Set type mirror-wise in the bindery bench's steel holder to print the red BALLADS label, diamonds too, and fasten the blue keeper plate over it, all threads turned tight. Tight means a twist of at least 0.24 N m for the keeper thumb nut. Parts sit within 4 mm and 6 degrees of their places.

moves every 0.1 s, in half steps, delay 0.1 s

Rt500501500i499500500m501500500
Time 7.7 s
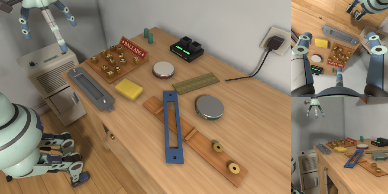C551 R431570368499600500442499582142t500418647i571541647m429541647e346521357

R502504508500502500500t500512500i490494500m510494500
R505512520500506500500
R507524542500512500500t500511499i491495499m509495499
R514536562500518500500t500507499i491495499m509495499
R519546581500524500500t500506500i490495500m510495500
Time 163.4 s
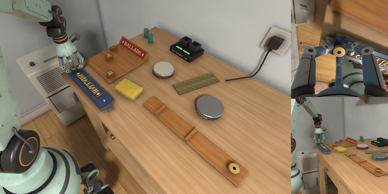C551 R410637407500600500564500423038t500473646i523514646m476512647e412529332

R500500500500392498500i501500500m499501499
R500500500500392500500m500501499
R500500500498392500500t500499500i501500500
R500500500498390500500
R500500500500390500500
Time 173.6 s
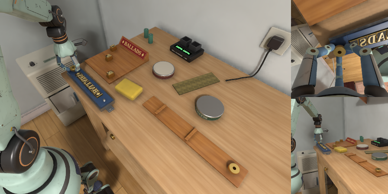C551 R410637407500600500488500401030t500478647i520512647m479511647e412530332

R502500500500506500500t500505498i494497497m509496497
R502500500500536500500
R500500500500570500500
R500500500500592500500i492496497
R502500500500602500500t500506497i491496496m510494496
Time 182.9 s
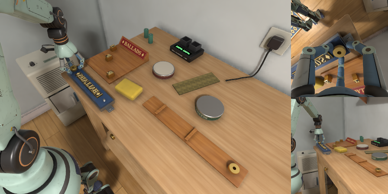C551 R410639407500600500537500593042t500471646i528513647m479517646e412530333

R500502500500498500500i498501499m494498501
R500502500500496500500m494497501
R500502500500494500500m495497501
R500502498500494500500i499500500
R500502498500494500500t500504499i494497499m505498499
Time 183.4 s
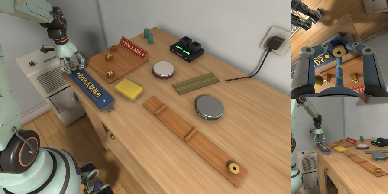C551 R410638407500600500534500594044t500469647i525514646m474514646e413530333

R500502500500494500500t500509497i489494496m511495496
R500502500500494500500t500512496i486492494m515493494
R500500500500494500500t500499501i504503501m497502501
R500498498500492500500t500495502i507504502m493505503
R500498498500494500500t500494502i508505502m492505503
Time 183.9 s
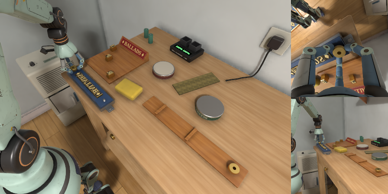C551 R410639407500600500528500596033t500474645i521512645m479511645e412530333

R500500500500494500500t500497501i504502501m496503501
R500500502500494500500t500499500i501500500
R500500502500494500500i499499500
R500500500500494500500t500501500m501500500
R500500500500494500500
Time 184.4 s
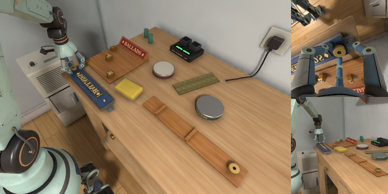C551 R410638407500600500522500597044t500470646i526515647m474515647e412530333

R500500500500494500500
R500500500500494500500
R500500500500494500500
R500500500500492500500
R500500500500492500500
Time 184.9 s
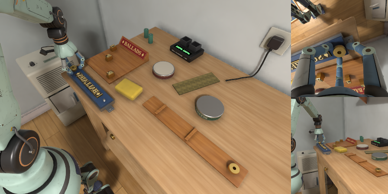C551 R410638407500600500517500599042t500471647i526514647m475515647e412530333

R500498500500494500500
R500498500500494500500
R500500500500494500500
R500500500500494500500
R500500500500494500500
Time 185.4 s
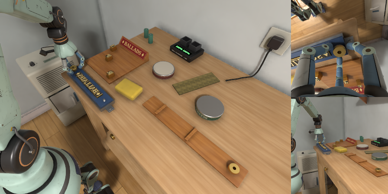C551 R410638407500600500510500599042t500471647i526514647m475515647e412530333

R500500500500494500500
R500500500500494500500
R500500500500494500500
R500498500500494500500
R500498500500494500500
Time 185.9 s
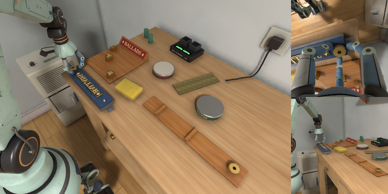C551 R410638407500600500504500600042t500471647i526514647m475515647e412530332

R500500500500494500500
R500500500500494500500
R500500500500494500500
R500500500500494500500
R500500500500494500500
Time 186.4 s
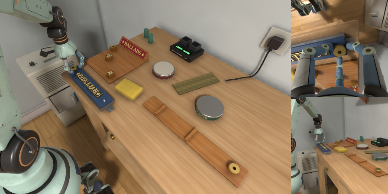C551 R410638407500600500499500600042t500471647i526514647m475515647e412530332

R500498500500494500500
R500498500500494500500
R500500500500494500500
R500500500500494500500
R500500500500492500500
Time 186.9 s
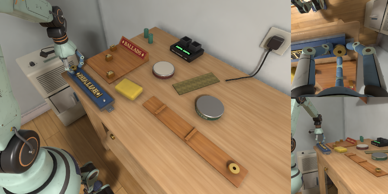C551 R410638407500600500493500600042t500471647i526514647m475515647e412530332

R500500500500492500500
R500500500500494500500
R500498500500494500500
R500498500500494500500
R500500500500494500500
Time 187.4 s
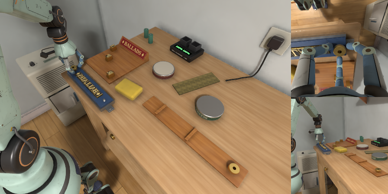C551 R410637407500600500486500599042t500471647i526514647m475515647e412530332

R500500500500494500500
hold
hold
R500500500500498500500
R500500500500494500500
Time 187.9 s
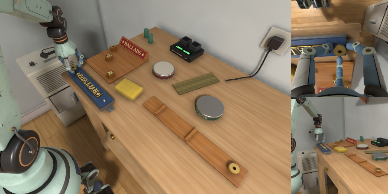C551 R410637407500600500483500598042t500471647i526514647m475515647e412530332

R500500500500494500500
R500500500500494500500
R500498500500494500500
R500498500500494500500
R500500500500494500500
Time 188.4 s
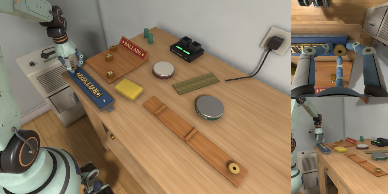C551 R410637407500600500477500597042t500471647i526514647m475515647e412530332

R500500500500494500500
R500500500500494500500
R500500500500494500500
R500500500500494500500
R500500500500494500500
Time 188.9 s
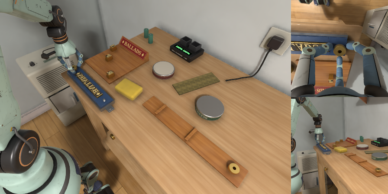C551 R410637407500600500471500596042t500471647i526514647m475515647e412530332

hold
hold
Rt500506500i495497500m505497500
Rt500502500i498499500m502499500
Rt500507498i491495497m508495497
Rt500505500i495498500m504497500
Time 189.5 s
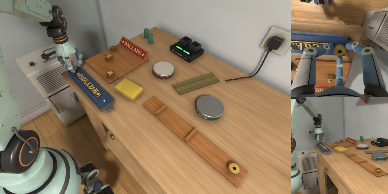C551 R410637407500600500469500595036t500475647i523513647m477513647e413530332

Rt500504500
Rt500501500i498499499m501500500
Rt500507497i490494495m509495496
Rt500512494i483490490m516491491
R500500500t500510495i486492493m512493494
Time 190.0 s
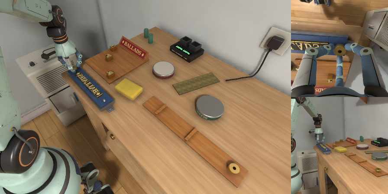C551 R410637407500600500469500595030t500477646i521512646m481511646e412530332

Rt500509496i487492494
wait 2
R500498500500532500500
R500498500500564500500
R500498500500564500500
R500498500500552500500t500511496i482496493m509489494
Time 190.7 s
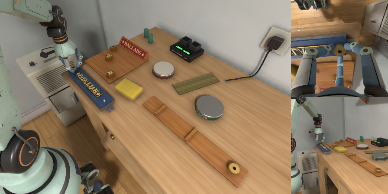C551 R410637407500600500492500600028t500478646i522508646m484513645e412530332

R498500500500532500500t500512495i478497491m509486493
Rt500514493i474499489m508483492
R496498502i473500489
Rt500514494i473501490m507481493
Rt500510495i480498492m508488494
Rt500504499i493500499m502495499
Rt500499500i501500500m499500500
Rt500497500i503502500m497501500
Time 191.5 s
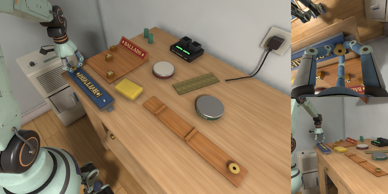C551 R410637407500600500516500599030t500477646i525505646m487516645e413530332

Rt500496500i504503500m495502500
Ri503503500
Rt500498500
Ri499504500m495500501
Rt500498500i498505500m494498501
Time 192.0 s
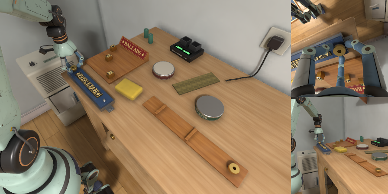C551 R410637407500600500517500599039t500473646i529508646m482518645e412530332

Ri498505500m494498501
R500498500i499504500m495498501
R500484500t500499501
R504470496
R524464481500496500500i499501500
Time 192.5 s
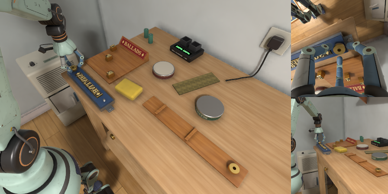C551 R410635407500600500517500599043t500471646i526514646m475515646e412529331

R548468465500490500500
R574478446500484500500
R594488432500480500500
R603492425500478498500
R605492423498476498500
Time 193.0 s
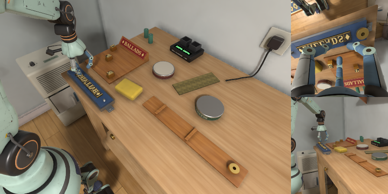C551 R428628394499600501504499600043t500470647i526515646m475515646e415525319

R605494423498476498500
R607494423498476498500
R605494423498478498500
R607494421498478498500
R607494423498476498500
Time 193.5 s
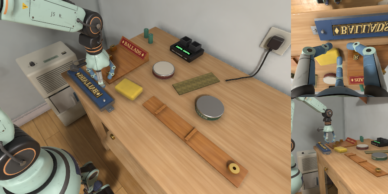C551 R457626373499600501482499598043t500470647i526515646m475515646e416523308

R607496423498476498500
R607498425498478498500
R607500423496478498500
R607502423496476498500
R609502423498476498500
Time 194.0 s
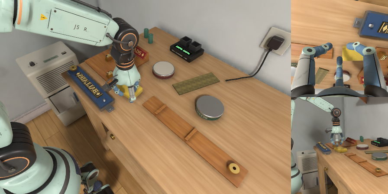C551 R487626352499600500461499592043t500470647i526515646m475515646e420524308

R607504423498478498500
R609504421498478498500
R607506423498476498500
R607508423498476498500
R609510423498478498500
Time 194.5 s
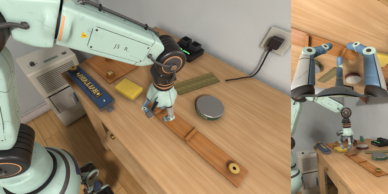C551 R516627331499600501442499581043t500470647i526515646m475515646e436529310

R609510423498478498500
R609510423498476498500
R609512423498476498500
R609514423498476498500
R607512425498478498500
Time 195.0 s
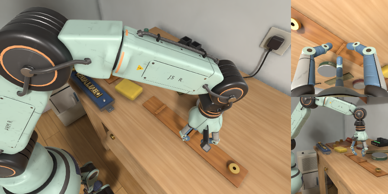C551 R545629310499600500425499566043t500470647i526515646m475515646e459540305

R600512428500480500500
R590512435500482500500
R574514448498484498500
R556518462498488498500
R532520479500494498500
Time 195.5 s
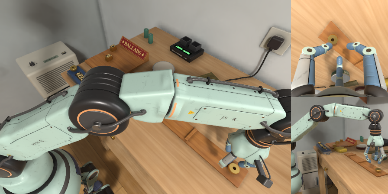C551 R569632293499600500415499552043t500470647i526515646m475515646e481562296

R515520492500498498500
R504512496
hold
hold
hold
hold
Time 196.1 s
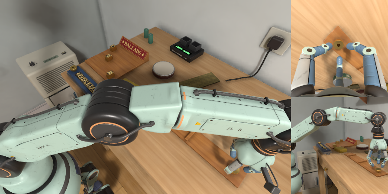C551 R572636291500600500414500551043t500470647i526515646m475515646e485569294

R502510498500498500500
R505522494
R505528494
R502526496
R500522498
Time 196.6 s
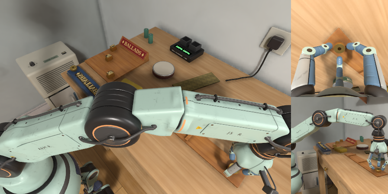C551 R573641290500600500413500550043t500470647i526515646m475515646e486570294

R500518500
R500510500
hold
R500500500
Rt500507499i496497500m505497500
Rt500505499i497498500m503498500
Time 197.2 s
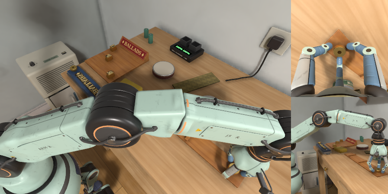C551 R573644290500600500413500550043t500470647i526515646m475515646e486571294

Rt500505498i495497498m506497498
Rt500504500i497498500m503498500
Ri497499501m503498501
Rt500498501i498499501
Rt500502499i497498499m503498499
Rt500507496i491495495m509494494
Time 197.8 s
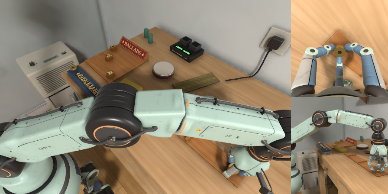C551 R573643290500600500413500550032t500476647i521512647m480512647e486571294

Rt500513494i485492492m515491491
Rt500512495
Rt500511496m513493494
hold
hold
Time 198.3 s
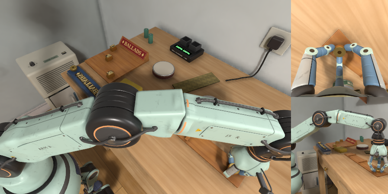C551 R573644290500600500413500550028t500478645i519511645m481511645e486571294

R500482500
R498464502
R485452508500498500500
R464450520500494500500
R433460539500490500500
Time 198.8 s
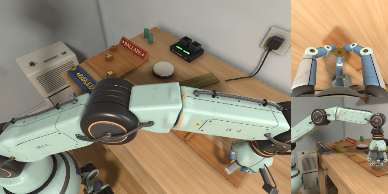C551 R570636291500600500413500549028t500478646i519511645m481511645e484568294

R407474556500484500500
R392480565500482500500
R386482566500482502500
R384484566500480502500
R384484568500480502500
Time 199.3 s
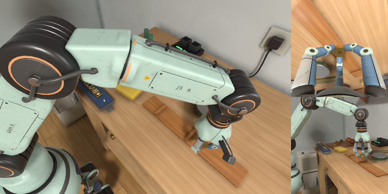C551 R544629307501600500406501535028t500478646i519511645m481511645e462542303

R384486568500478502500
R386488568500474502500
R386492566500470502500
R386496566500468504500
R386498568502466504500
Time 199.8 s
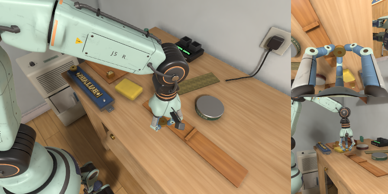C551 R512626325501600499401501511028t500478646i519511645m481511645e435528307

R386500568502464502500
R386502568500460502500
R386504568500456502500
R388508568502456502500
R390510568502456502500
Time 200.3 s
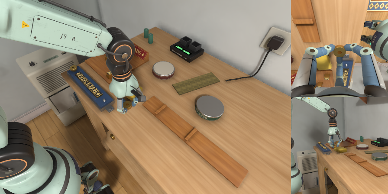C551 R480626344501600499403501474028t500478646i519511645m481511645e415522304

R394508565500456504500
R403508558500460504500
R422510548502468502500
R442514538502476502500
R465518524502484502500
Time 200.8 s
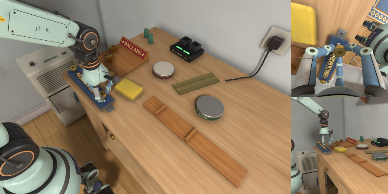C551 R454629358501600500419501442028t500478646i519511645m481511645e409521298

R485520512
R495512506500498502500
hold
R500500500
hold
